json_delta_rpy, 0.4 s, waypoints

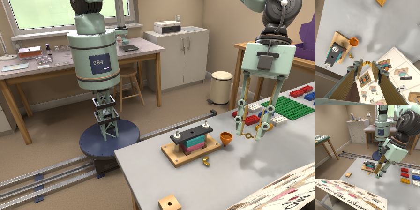R 1084 210 133, 23 -38 -90, 87 49 2, 37. Camera 1393 -244 500, -78 39 -49, 46 89 -3

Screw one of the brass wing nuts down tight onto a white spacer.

{"arm": {"position": {"x": -52.7, "y": -13.3, "z": 12.7}, "rotation": {"roll": -23.7, "pitch": -11.8, "yaw": 2.0}, "grip": 0.17}}
